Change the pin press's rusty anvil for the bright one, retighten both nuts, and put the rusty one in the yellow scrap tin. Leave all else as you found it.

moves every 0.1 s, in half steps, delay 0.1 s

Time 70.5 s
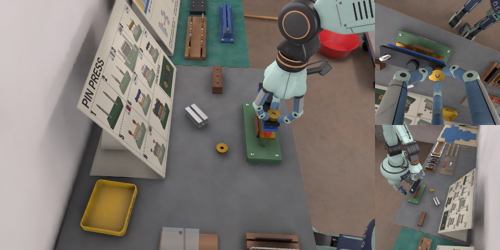C551 R552635369500600500495500400023t500480645i517509646m483510646e609531318

R500500500502396501500
R502500501501402498500
R502496501501438498500
R500492500500480500500
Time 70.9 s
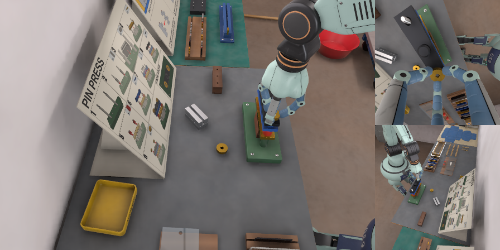C551 R552635370501600500557500418023t500480646i517509646m483510646e610531318

R500488500
R500484500
R500482500
R500484500
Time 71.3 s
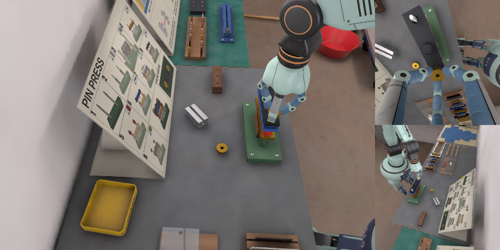C551 R552632370500600500558500418023t500480646i518509646m484510646e611531317

R500492500
R500498500
hold
hold
R500480500500506500500m519488489
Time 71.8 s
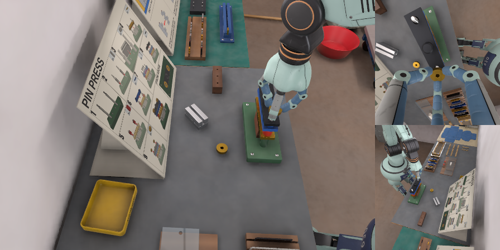C551 R553631369500600500558500418023t500480646i518509646m484510646e611531317

R498466499500512500500
R494474494500522500500
R484492487500534500500
R469518474500548500500
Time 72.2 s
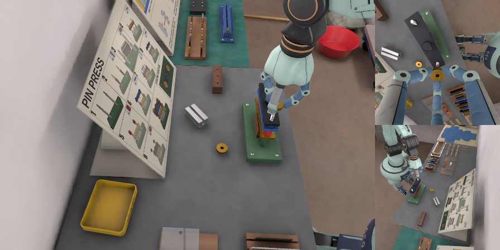C551 R551626368500600500543500410023t500480646i517509646m483509646e612530316

R455544462500558500500
R443564454500568500500
R437574448499574502500
R436580445499570502500
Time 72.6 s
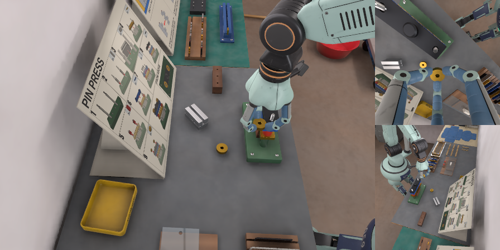C551 R539638359501600501495501400023t500480646i517509646m483509646e604533320

R438582446499562502500
R440588452499550502500
R447590458499536502500
R466582470499522502500
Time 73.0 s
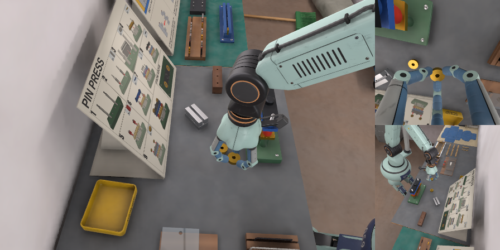C551 R526657348501600501458501409023t500480646i517509646m483509646e589540323

R483566484499512502500
R494546494499506502500
R498528499
hold
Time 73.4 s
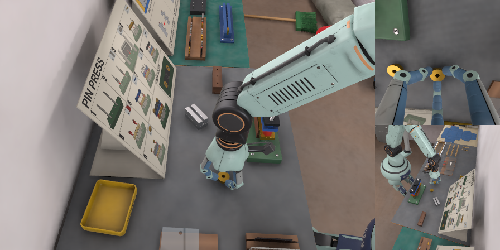C551 R524668346501600500453501412023t500480646i517509646m483509646e582544325

R502504501
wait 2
Rt500512494i485492492m515491492
Rt500504499i495497498m505497498
Rt500499500i501500500m499500500
Rt500497500i503501500m497501500
Rt500495500i504502500m496502500
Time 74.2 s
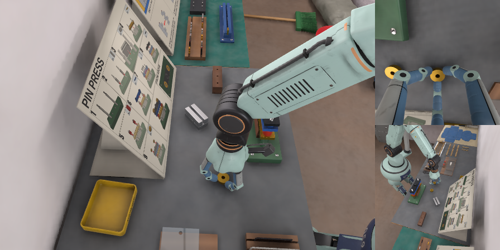C551 R524669346500600500453500412027t500478646i519511646m481511646e582544325

Rt500492500i506504500m493504500
Rt500494500
Rt500497501i503502501
hold
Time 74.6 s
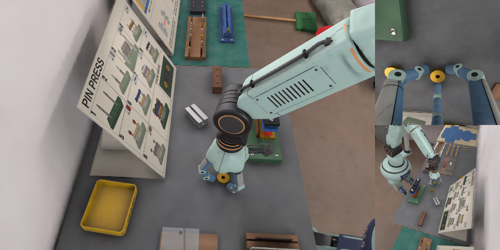C551 R524669346501600500453500412041t500471646i525514646m475514646e582544325

hold
R500478500
R501454503m501500500
R514428516500506500500
R528410533500512500500t500501499i499499499
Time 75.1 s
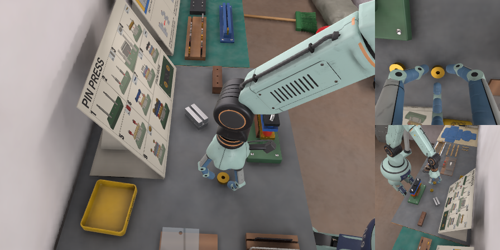C551 R525662347500600500453500412041t500471647i525514647m475514646e588541324

R539404550500520500500t500501500i499500500
R547406561500530500500t500501500i499500500
R551412566500540500500t500504499i494497499m505497499
R554416569499550497500t500501500i499499500m502499500
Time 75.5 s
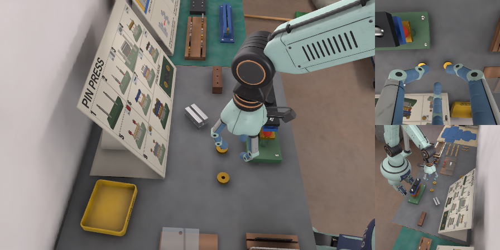C551 R534641358499600500437500422040t500473647i524514647m475514646e601534321

R557418571499560497500t500504499i495497498m504497499
R555422570501566498500t500499500i501500500m499501500
R554426569501568498500i502501501m499501501
R549438565501564498500t500499501i501501501m499501501
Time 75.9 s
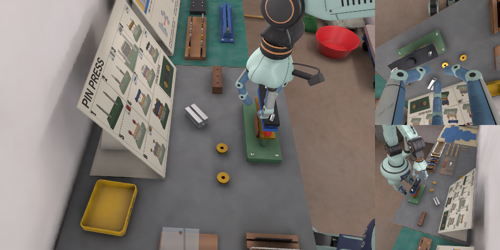C551 R546623373500600500409500458033t500475646i521512646m478513646e608532319

R540462553501556498500i501501501
R525494534501544498500
R513534518501534498500
R504566505500524500500
